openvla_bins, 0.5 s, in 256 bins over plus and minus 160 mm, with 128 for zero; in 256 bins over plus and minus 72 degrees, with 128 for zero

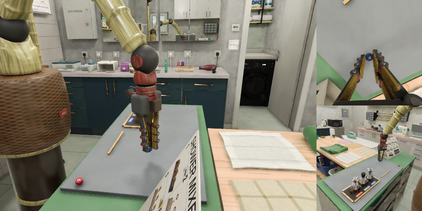R -31 130 684, 3 95 32, 64 -27 72, 20. Base. Camera 1307, -2 -94 -33

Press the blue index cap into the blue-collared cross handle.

114 64 200 127 114 123 26 128 128 128
